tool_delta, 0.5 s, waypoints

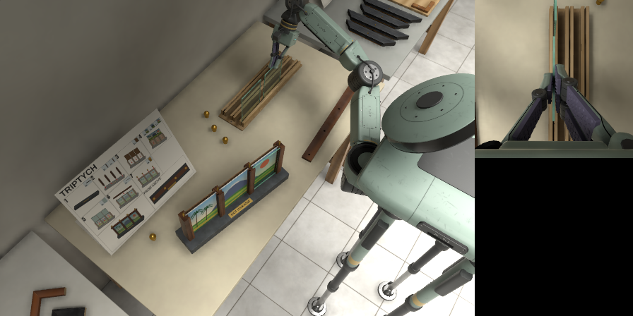R 143 1181 1161, -27 89 -36, -80 0 60, 3. Base. Camera 1360, 0 85 53, 100 0 0

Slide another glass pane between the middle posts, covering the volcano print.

R545532473500500500497 B500500500
